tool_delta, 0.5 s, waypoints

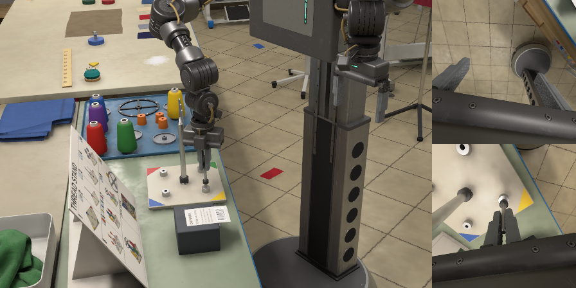R -62 879 1526, 0 100 0, 97 0 -26, 7. L 302 572 1232, 0 100 0, -61 0 79, 110. Base. Camera 984, -2 47 88, 100 3 0

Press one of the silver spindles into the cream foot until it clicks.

R500500514500500500493 L500500500 B500500500
